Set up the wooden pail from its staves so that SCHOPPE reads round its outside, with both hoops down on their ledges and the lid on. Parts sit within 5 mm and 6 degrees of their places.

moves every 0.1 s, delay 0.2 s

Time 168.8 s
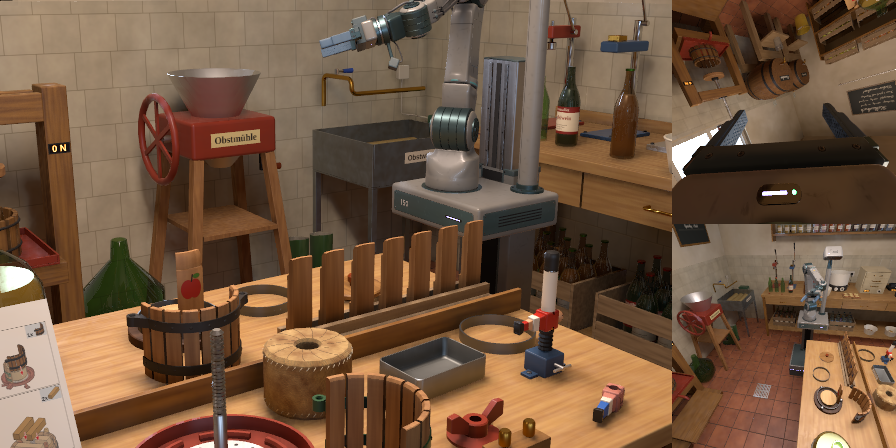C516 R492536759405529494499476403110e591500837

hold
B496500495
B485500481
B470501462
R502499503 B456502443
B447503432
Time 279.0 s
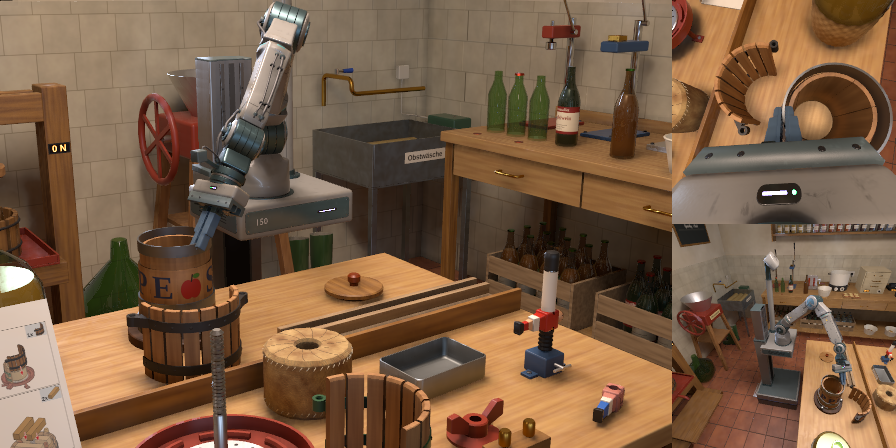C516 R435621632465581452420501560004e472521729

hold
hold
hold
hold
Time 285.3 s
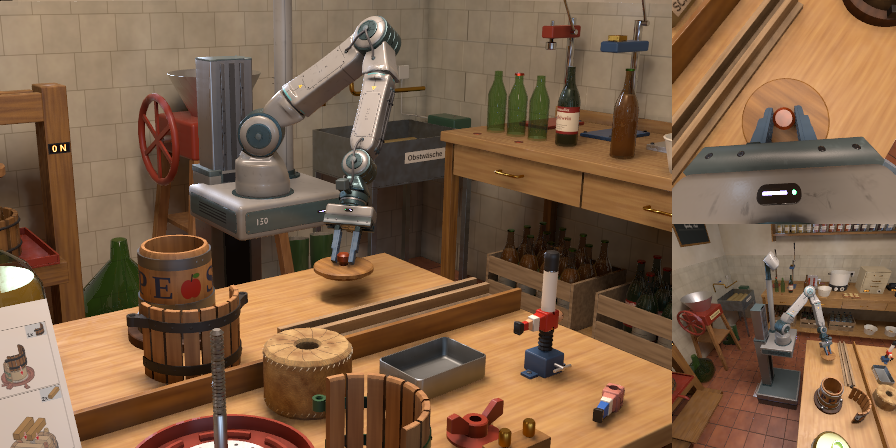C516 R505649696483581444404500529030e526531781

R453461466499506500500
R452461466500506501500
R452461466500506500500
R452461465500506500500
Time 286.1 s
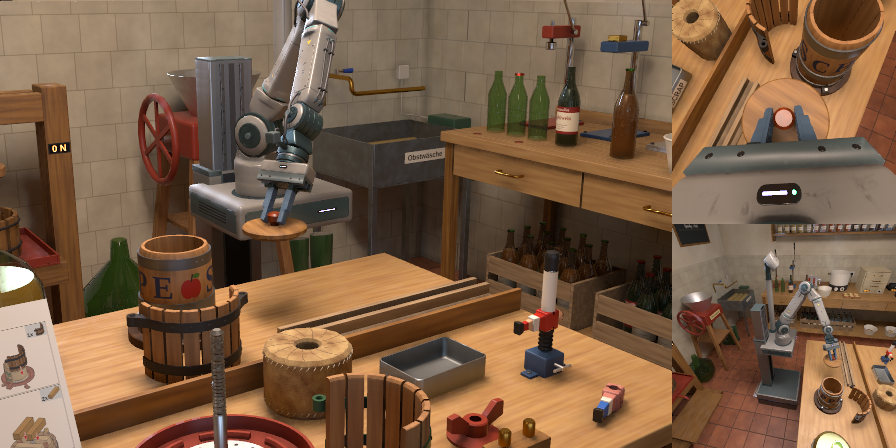C516 R466616668474581447411500545030e491509762

R446478467499507501500
R445487469499507501500
R445496471500506500500
R449505475500505500500
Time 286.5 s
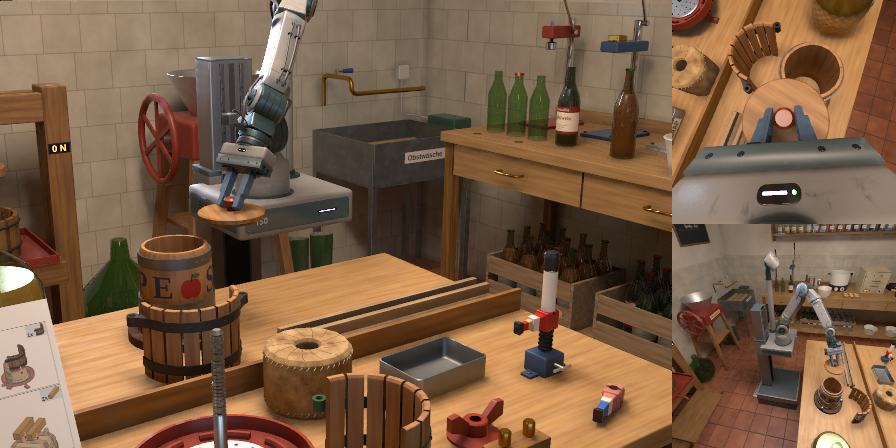C516 R444606654468581450415500553030e477506755

R456511479500504500500
R469513484
R478511488
R487508493499501500500
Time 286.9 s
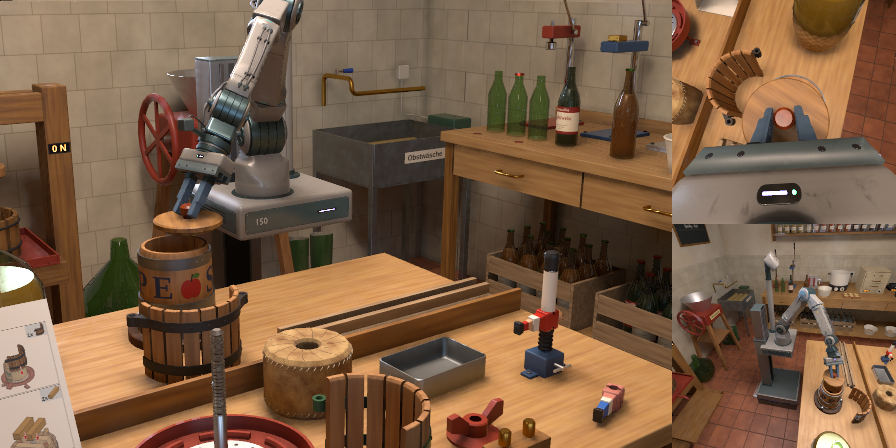C516 R425609645465581453419500559030e468510743

R493506496
hold
hold
hold
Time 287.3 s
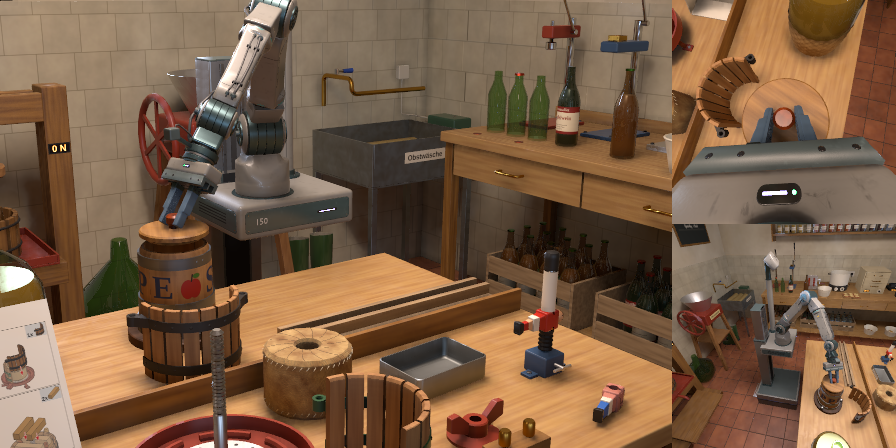C516 R420612642465581453420500560030e465513737

R500499500
hold
R499501500
R500503500501500499500
R500505500
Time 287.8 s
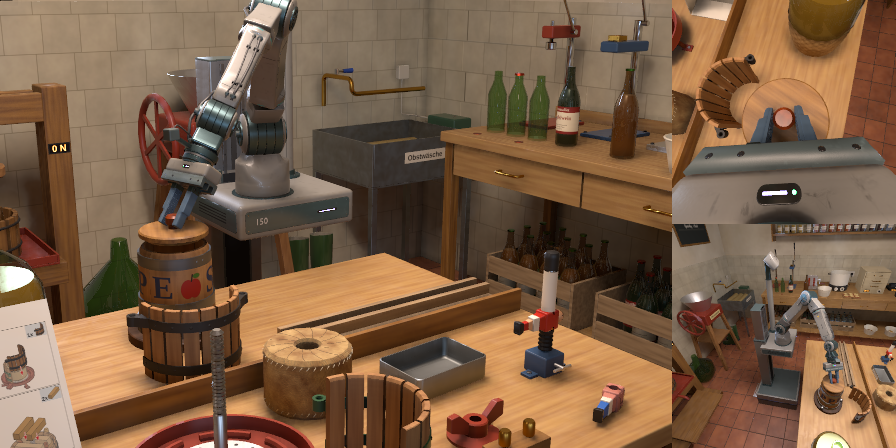C516 R420612641465581453420500560030e465514737

R500506500
R500506500
R500506500
R500505500
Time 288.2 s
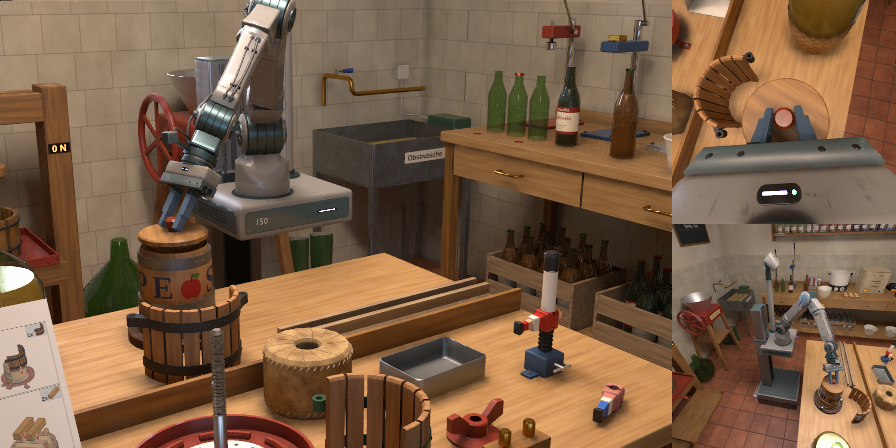C516 R420613641466582453420500560030e464514736

R500506501
R500505501
R500506500
R500505500
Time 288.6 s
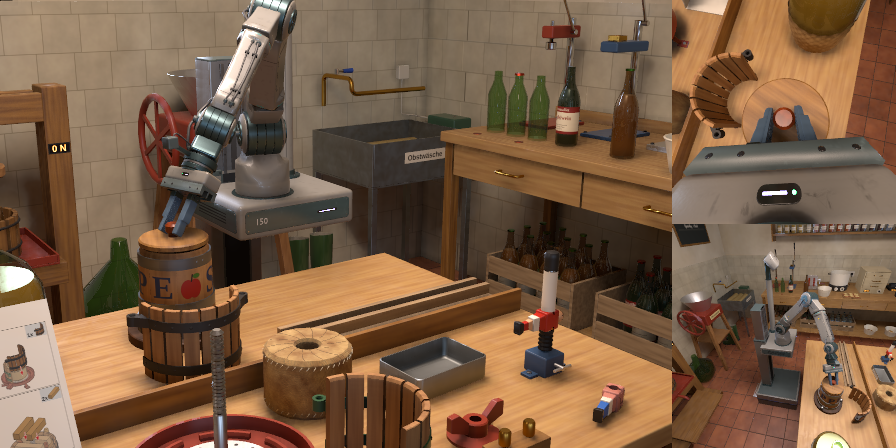C516 R420616641466581453420500560030e464515735

R500504501501500500500
hold
hold
R500500500500500500500
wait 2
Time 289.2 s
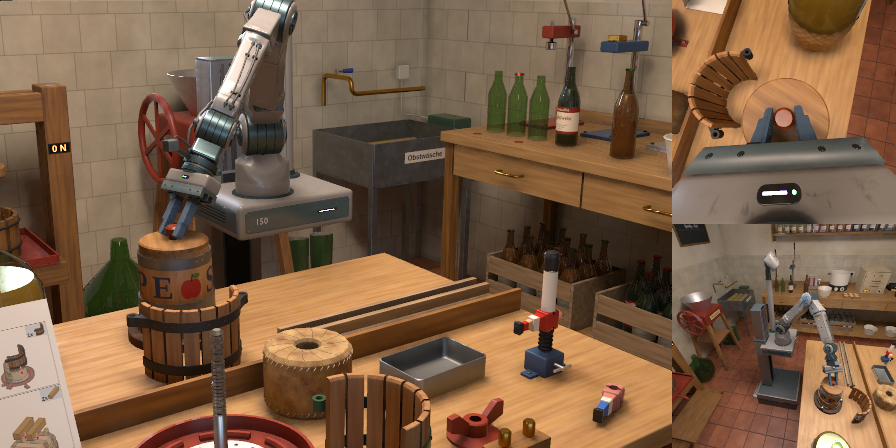C516 R420617641466581453420500560030e465516734

hold
hold
R500500500500500500521
hold
hold
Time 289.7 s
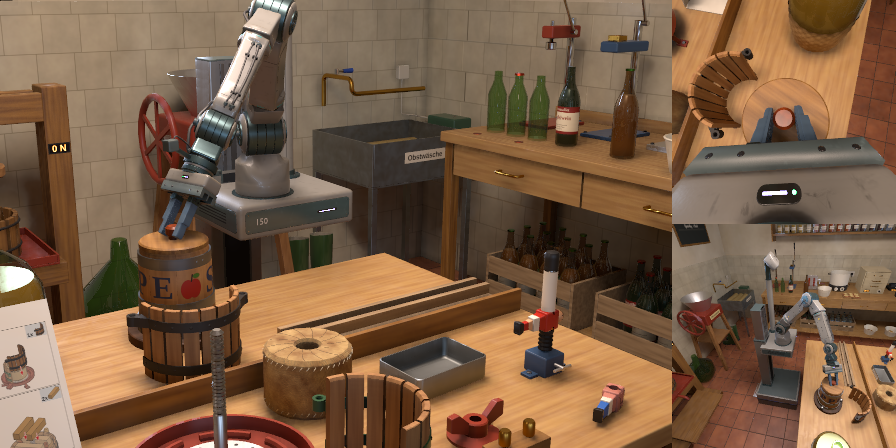C516 R420617641466581453420500560030e465516734

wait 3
R501499501
R501496502501500500500
R502488506
R503479510501500500508
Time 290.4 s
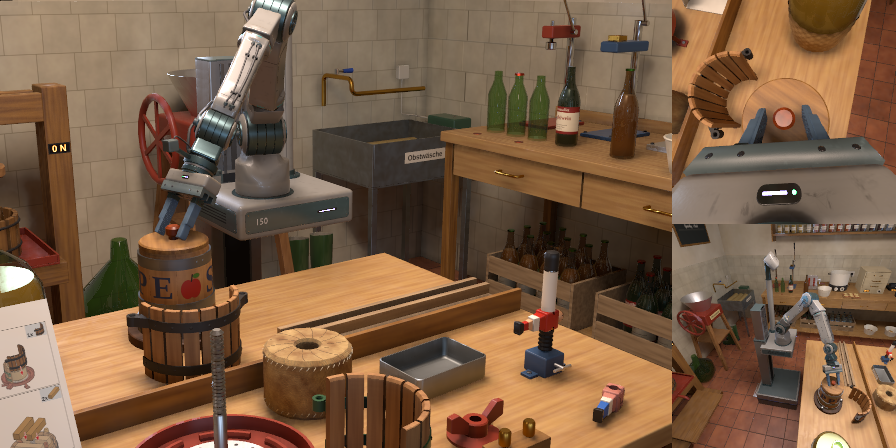C516 R420617641466581453420500560051e465516734

R505470517500500500500
R506465524500500500511
R506464533
R506465538500500500508
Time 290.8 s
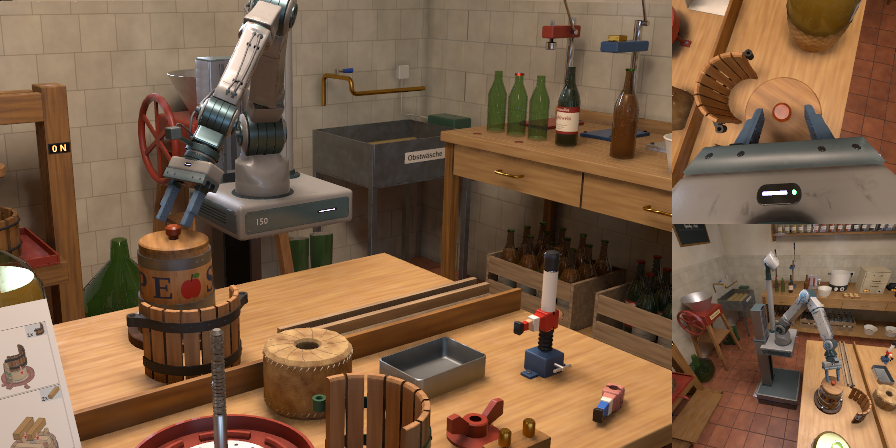C516 R421612644466582454420500560059e465511740

R506470537
R505475532500500500503
R503483523
R502488514
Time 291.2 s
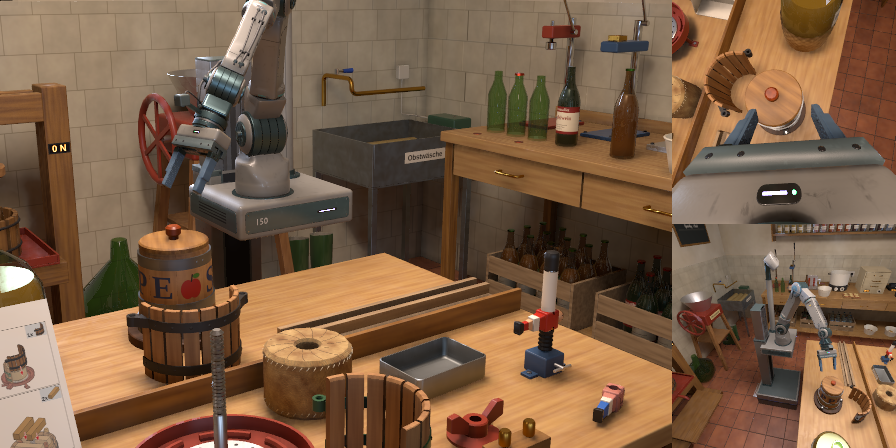C516 R424596659466582453419500559078e463502758

R501495507
hold
R500500500
hold
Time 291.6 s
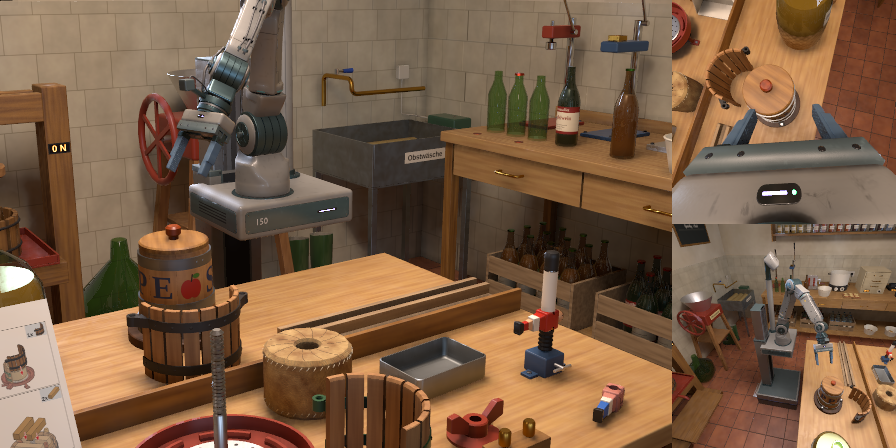C516 R425591666466582453420500559081e461499768

hold
hold
hold
hold
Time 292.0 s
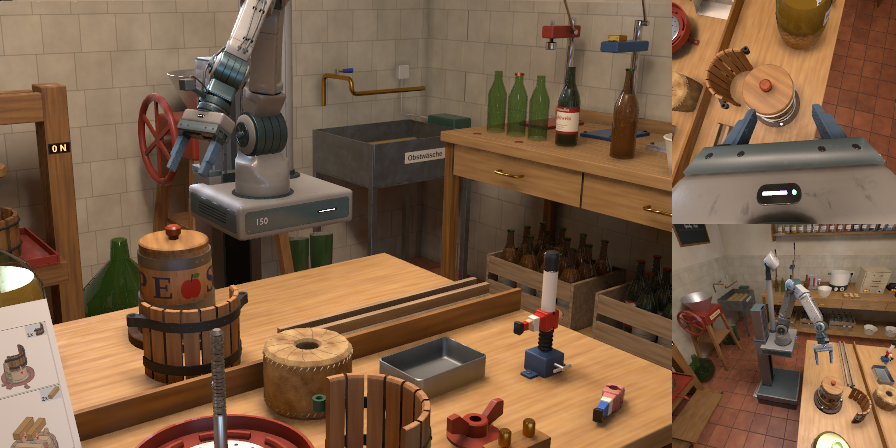C516 R425591666466582454420500559081e461499768

hold
hold
hold
hold
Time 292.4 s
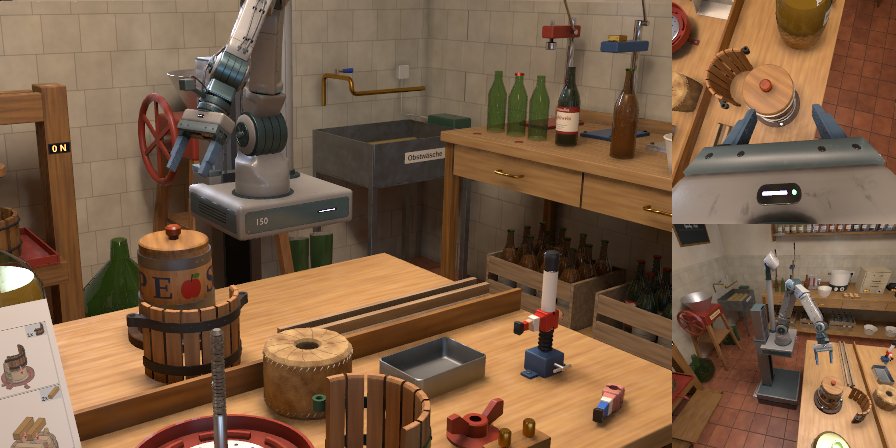C516 R425591666466582454420500559081e461499768

done
